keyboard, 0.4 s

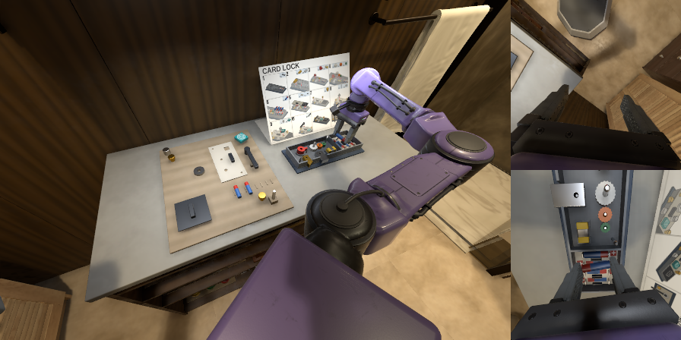R 349 485 598, 0 100 -1, -50 0 86, 49. L -400 322 -14, 0 100 0, -60 0 -80, 94. Base. Head -53 49. Camera 551, 0 76 65, 100 0 0

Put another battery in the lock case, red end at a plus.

R> d2 f2 w1 e2 x10
